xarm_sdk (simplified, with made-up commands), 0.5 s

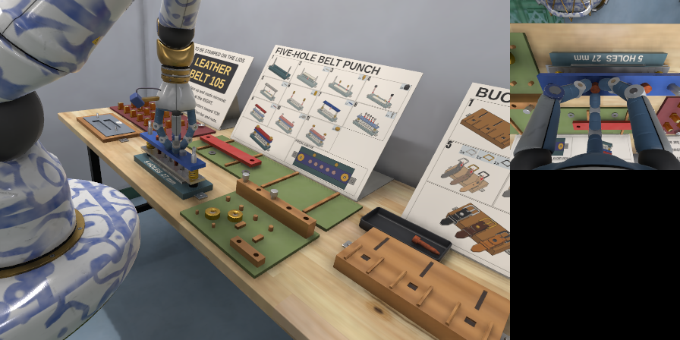R 400 160 91, 0 1 -100, 50 86 0, 15, tips 0 -15 146, 13 8 147, -14 8 147. Base. Camera 29 -448 386, 66 61 -44, 72 -69 10
arm.set_servo_cartesian([399.6, 160.1, 91.0, 179.9, -0.4, 149.8])
arm.set_gripper_position(88)
arm.move_thumb(0.0, -14.7, 146.5)
arm.move_index(13.4, 7.5, 146.6)
arm.move_middle(-13.8, 8.0, 146.7)
base.move(0.0, 0.0, 0.0)

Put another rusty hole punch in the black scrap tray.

arm.set_gripper_position(0)
arm.move_thumb(0.0, -5.9, 142.3)
arm.move_index(1.4, 0.3, 140.4)
arm.move_middle(-1.5, 1.1, 140.2)
base.move(0.1, -0.1, 0.0)
